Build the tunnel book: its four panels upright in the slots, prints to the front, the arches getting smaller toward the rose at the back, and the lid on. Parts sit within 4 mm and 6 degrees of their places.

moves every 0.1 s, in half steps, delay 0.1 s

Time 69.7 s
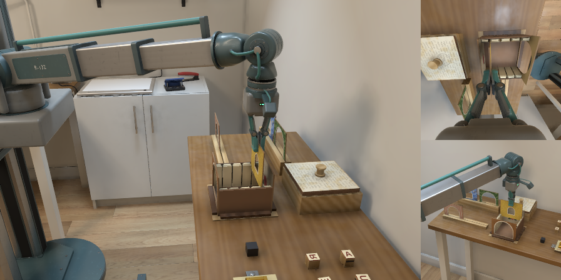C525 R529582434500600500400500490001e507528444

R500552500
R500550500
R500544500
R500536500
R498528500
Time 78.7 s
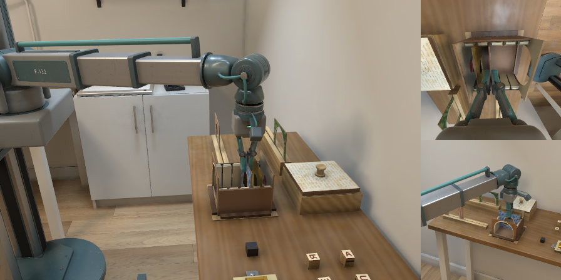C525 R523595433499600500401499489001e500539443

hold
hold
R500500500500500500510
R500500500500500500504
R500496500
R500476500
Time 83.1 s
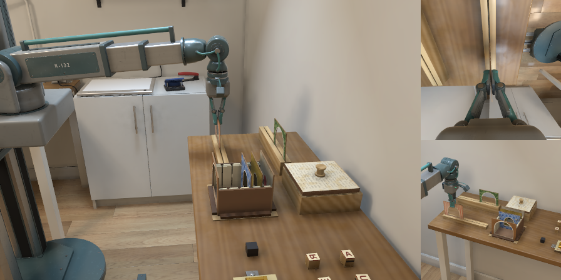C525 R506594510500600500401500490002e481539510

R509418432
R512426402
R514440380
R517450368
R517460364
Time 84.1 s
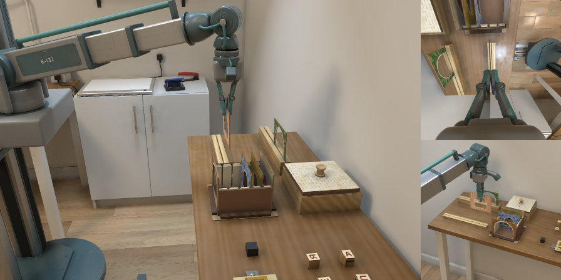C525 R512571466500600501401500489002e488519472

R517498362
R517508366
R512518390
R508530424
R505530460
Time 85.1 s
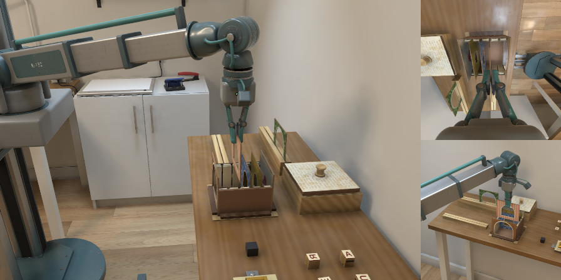C525 R516575432500600500401500490002e494523443

R500506502500502502500
R502514502500502504500
R502520502
R502522500
R500524500
R498526500
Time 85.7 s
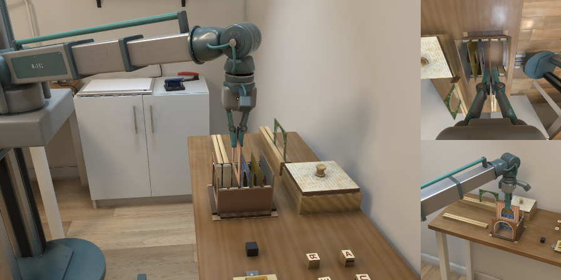C525 R516578432499600500400499490002e495525443

R500534500
R500540500
R500546500
R500550500
R500550500
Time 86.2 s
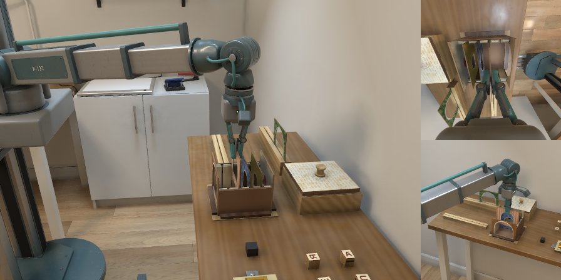C525 R516586432498600500400498490002e495531443

R500546500
R500536500
R500528500
R500516500
hold
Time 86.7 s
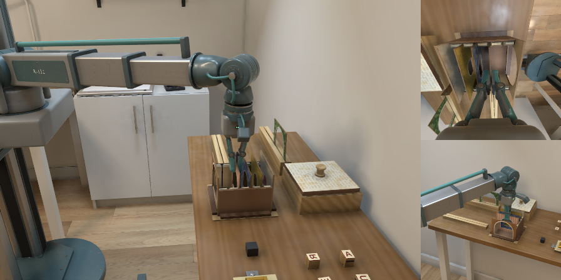C525 R516595432498600500400499490002e495539443

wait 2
R500500500500500500510
R500500500500500500504
R500486500
R500462500
R502432502
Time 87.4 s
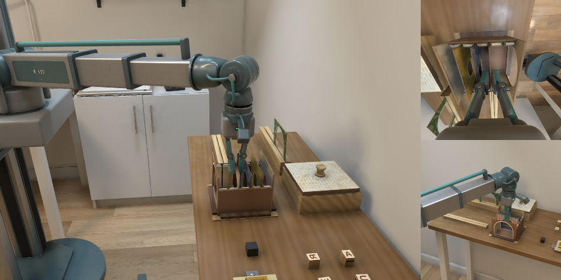C525 R516595432499600500400499490010e494540443

R506408508
R519404526
R541414553
R560436579500500500518
R572458595
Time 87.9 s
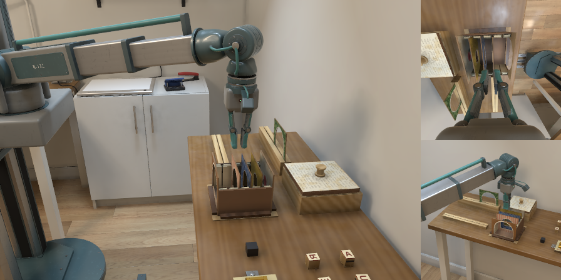C525 R519578436499600500400499490010e497525446

R578476604
R580490608
R582502610500500498500
R582512608
R580522606
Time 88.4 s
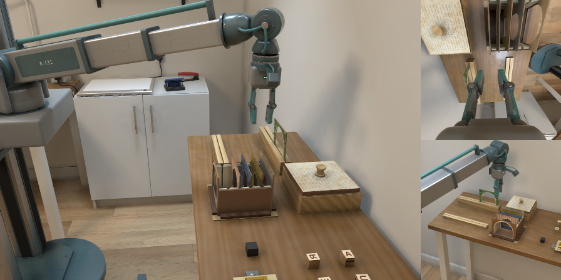C525 R535572458499600500400499490028e512520465

R578536604
R566552589
R549568567
R529574541
R514564520
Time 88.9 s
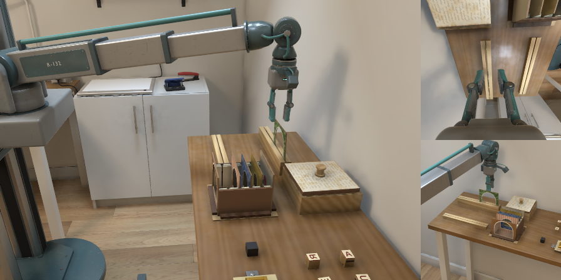C525 R550581478499600499400499490028e526527482

R506544506
R502522500
hold
hold
hold
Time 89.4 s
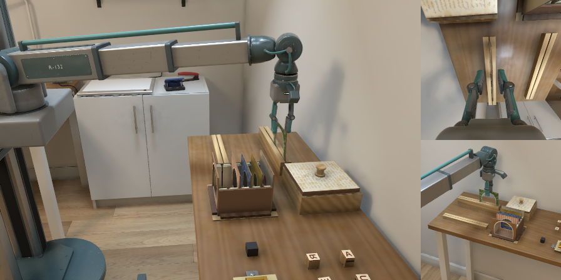C525 R552589480499600500400499490028e528535484

R498500500500500498472
hold
hold
R500500500
hold
hold
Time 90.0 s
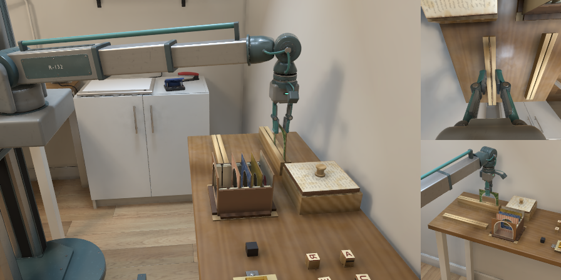C525 R552589480500600500400500490011e527535484

R500496500
R500478500
R498452500
R494418492
R484396482
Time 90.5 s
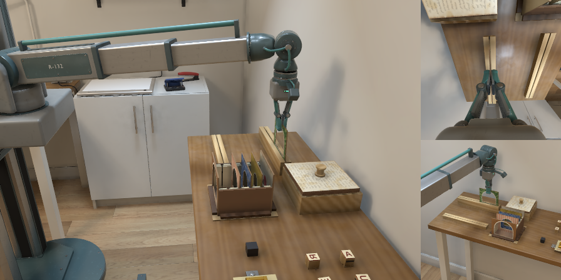C525 R552586480500600500400500490001e527532484

R465392461
R447402439
R430422421
R420440410
R414456402
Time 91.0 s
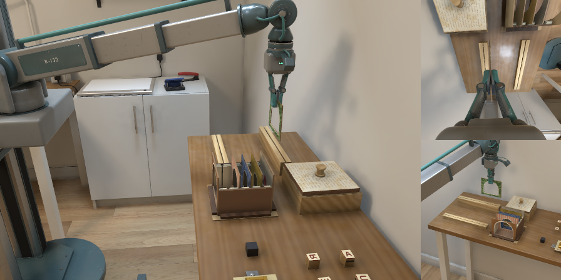C525 R544566471501600500400501490001e520514476

R410470398
R410482396
R410494398
R410510398
R412528402
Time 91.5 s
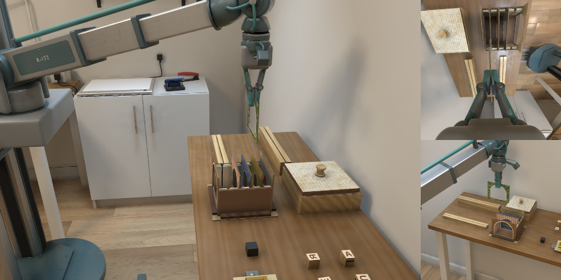C525 R525559450501600500400501490001e502509458

R424552412
R437570431498498502500
R461572455
R480560478
R492538492500500500500
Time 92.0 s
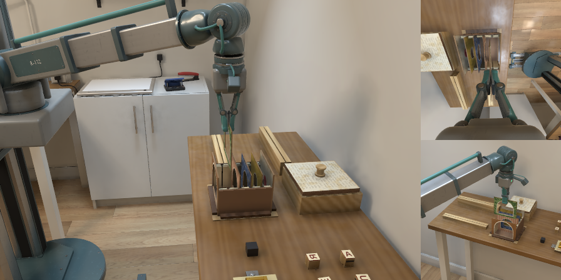C525 R510570433500600500401500490001e488518444

R498518498
R500506500
hold
hold
R502508500
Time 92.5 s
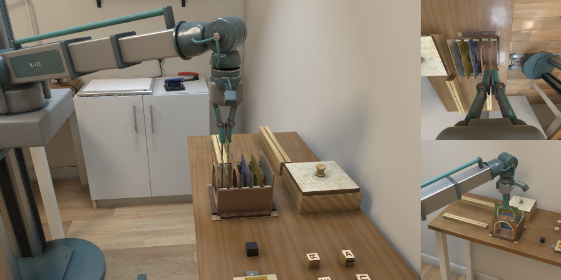C525 R509575432500600500401500490001e487522443

R502516500
R502522500
R500522502
R500522502
R500524500
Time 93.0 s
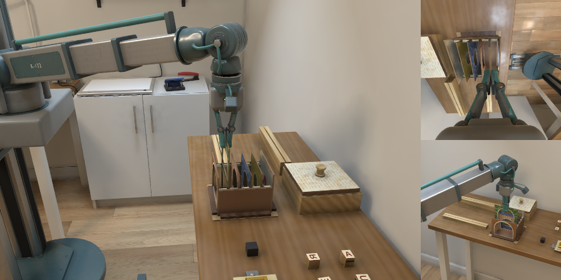C525 R510578432500600500401500490001e488525443

R500532500
R500540500
R500548500
R500552500
R500550500
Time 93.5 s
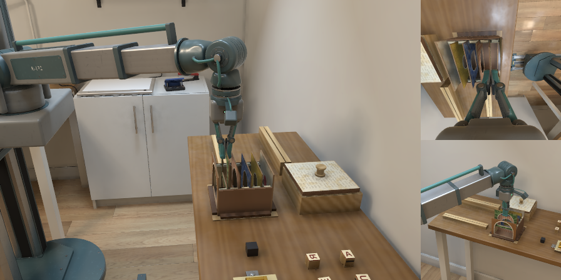C525 R510586432500600500401500490001e487531443

R500546500
R500534500
R500526500
R500516500
hold
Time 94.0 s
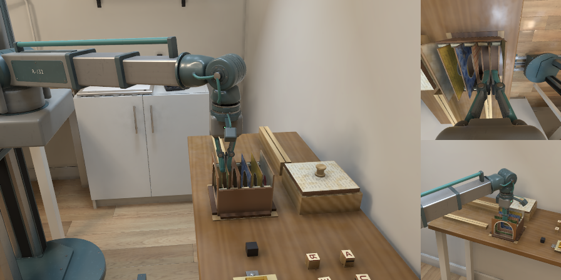C525 R510594432500600500401500490001e487539443

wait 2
R500500500500502500510
R500500500500502500504
R500496500
R500474500
R500446500
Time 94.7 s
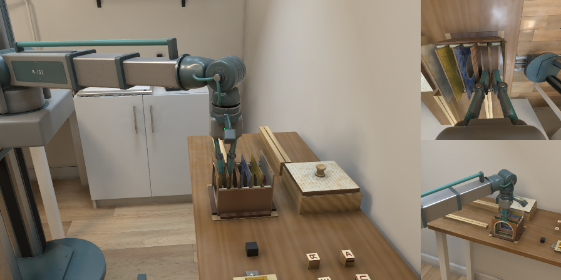C525 R510595432500600500400500491014e487540443

R506418500
R518408502
R550420505
R584446508500498500540
R614474510500498500540
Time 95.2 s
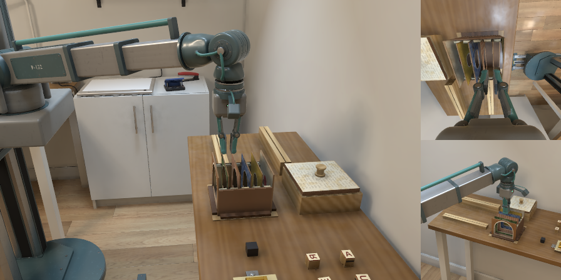C525 R513580432500600500400500491010e490527443

R630496511500500500540
R636510513500500500540
R636520513
R634528513
R634534513
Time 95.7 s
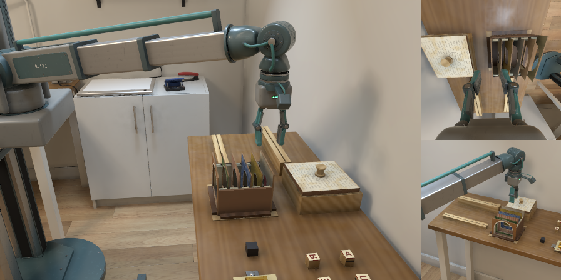C525 R539578434500600500401500490047e516525444

R630540513
R622546512
R596552510
R566550507
R534536505
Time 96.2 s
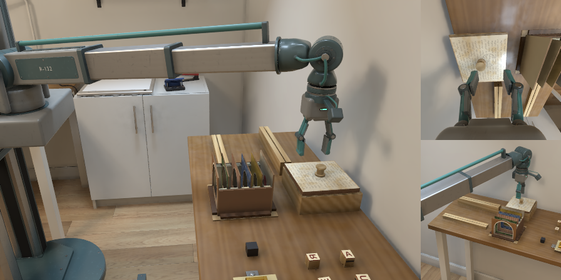C525 R565587437500600500401500490051e542532445

hold
R502504500
hold
hold
R500516498502500500500
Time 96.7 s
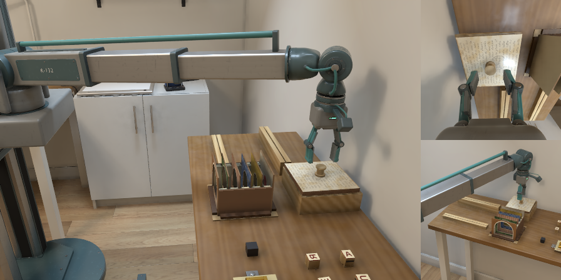C525 R569591438500600500401500490051e546536446

R500530498
R502542498
R502542498
R500534500
R500522500
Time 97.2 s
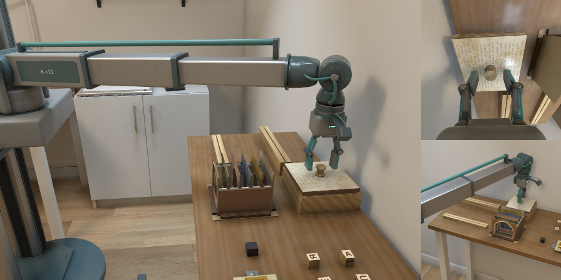C525 R570597437500600500401500490051e546542445

R500512500
hold
hold
R500500500500500500460
R500500500500500500460
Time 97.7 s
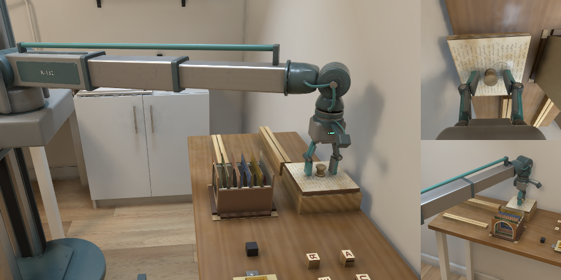C525 R570600437500600500401500490051e546544445

R500500500500500500460
R500500500500500500460
R500500500500500500468
hold
R500488500
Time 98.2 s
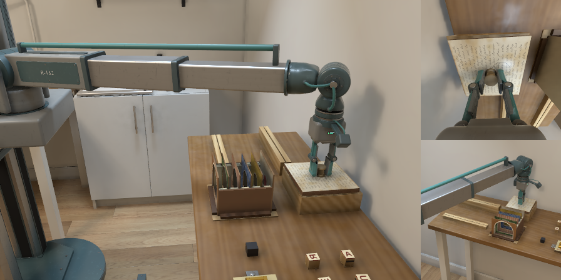C525 R570600437500600500401500490024e546544445

R500464500
R490432500
R474406497
R446402495
R416416492
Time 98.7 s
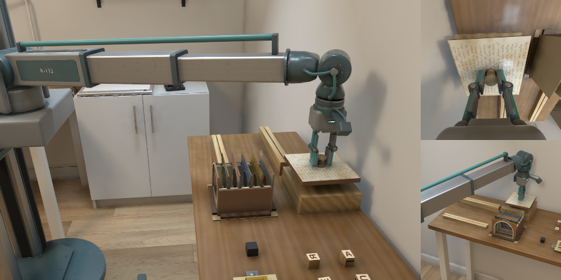C525 R568591437500600500401500490024e545536445

R390438490
R374460489500502500500
R366478487
R364492487
R368500489
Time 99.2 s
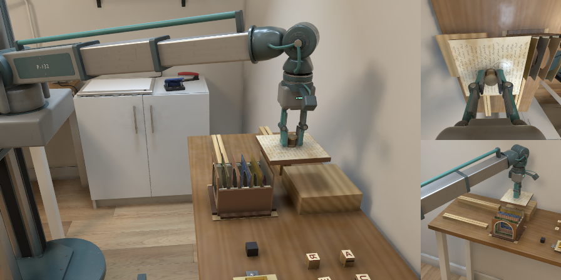C525 R546578435500600500400501491024e523525444

R374510489
R394518490
R424526492
R456524495
hold
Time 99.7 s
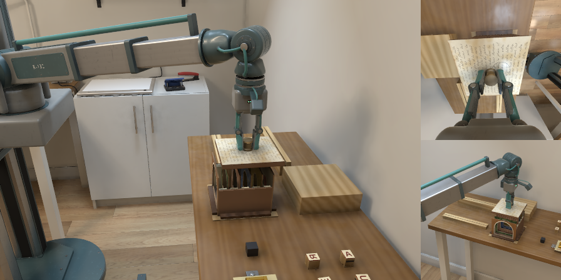C525 R521580433501600500400501491024e499527443

hold
hold
R500500500
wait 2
R500506500
R502514500
R502518500
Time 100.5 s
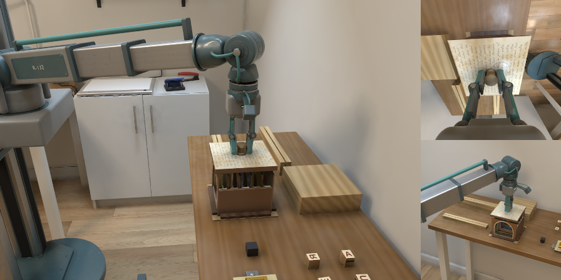C525 R519582433500600500400500491024e497529443

R502518500
R500518500
R500516500
R500514500
R500510500
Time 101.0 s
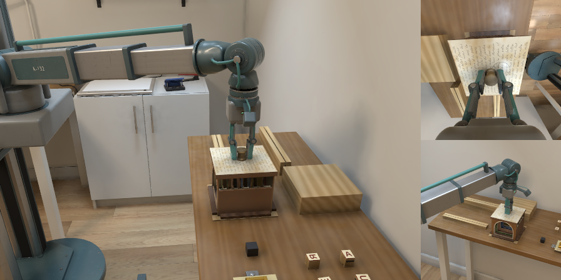C525 R519586433500600500400500491024e497532443

hold
hold
hold
R500500500500502500518
hold
hold
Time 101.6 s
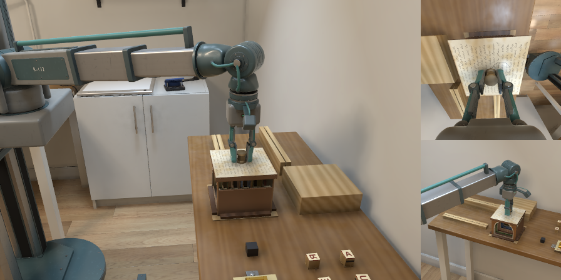C525 R519588433500600500400500491024e497533443

hold
hold
hold
R500498500500498500540
R500482500500498500540
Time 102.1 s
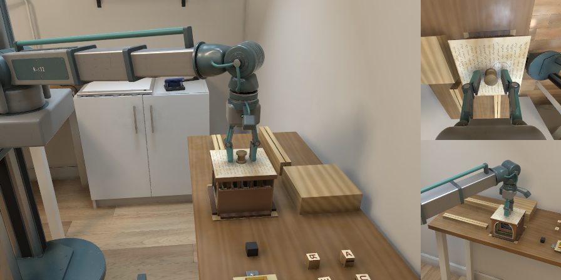C525 R519588433500600500400500492044e497533443

R498460500500500500540
R494432500500500500538
R486412500
R472402497
R460402495
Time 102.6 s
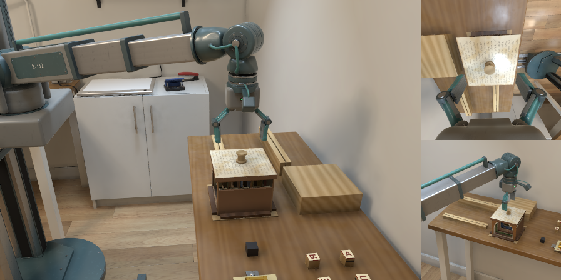C525 R518576432500600500400500491096e496525443

R452416495
R454434495
R468462497
hold
R496496500
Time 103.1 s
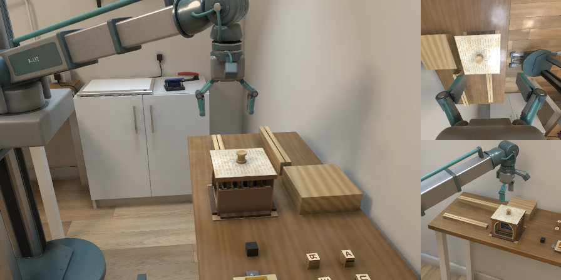C525 R509561432500600500400500491096e488511442

hold
hold
hold
hold
hold
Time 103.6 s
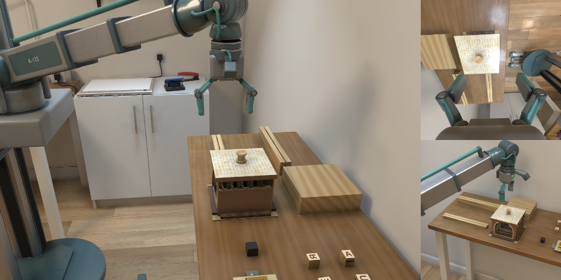C525 R509561432500600500400500491096e488510442

hold
hold
hold
hold
hold
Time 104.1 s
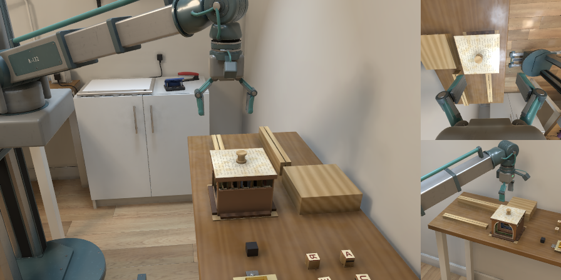C525 R509561432500600500400500491096e488510442

done
